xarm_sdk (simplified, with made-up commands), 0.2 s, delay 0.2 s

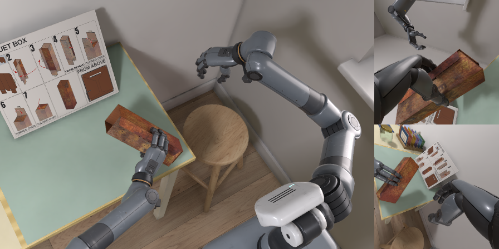R 579 -216 342, 0 -1 -100, 78 63 0, 40, tips 17 18 124, 26 75 124, 6 75 124, -15 76 121. L 531 4 148, 81 -30 -51, -14 74 -66, 74, tips 17 2 125, 27 -88 126, 6 -87 125, -16 -87 121. Base. Camera 35 371 1482, 33 -33 -88, -50 -85 13
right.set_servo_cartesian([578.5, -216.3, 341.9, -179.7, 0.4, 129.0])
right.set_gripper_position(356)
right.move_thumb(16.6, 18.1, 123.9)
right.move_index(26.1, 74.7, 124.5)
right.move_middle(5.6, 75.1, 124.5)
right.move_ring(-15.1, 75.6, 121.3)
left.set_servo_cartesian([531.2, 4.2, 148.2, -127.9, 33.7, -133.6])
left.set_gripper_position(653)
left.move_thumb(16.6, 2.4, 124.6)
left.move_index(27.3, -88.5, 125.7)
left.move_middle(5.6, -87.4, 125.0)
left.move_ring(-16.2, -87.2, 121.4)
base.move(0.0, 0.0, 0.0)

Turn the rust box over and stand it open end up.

right.set_servo_cartesian([578.6, -216.3, 341.9, -179.7, 0.4, 129.0])
right.set_gripper_position(354)
right.move_thumb(16.6, 18.3, 123.9)
right.move_index(25.8, 74.5, 124.4)
right.move_middle(5.6, 75.1, 125.1)
right.move_ring(-15.5, 75.4, 121.3)
left.set_servo_cartesian([528.5, 2.1, 145.1, -128.2, 50.4, -133.8])
left.set_gripper_position(518)
left.move_thumb(16.2, -8.4, 126.2)
left.move_index(28.3, -85.4, 126.0)
left.move_middle(5.6, -80.1, 124.6)
left.move_ring(-17.2, -84.1, 121.3)
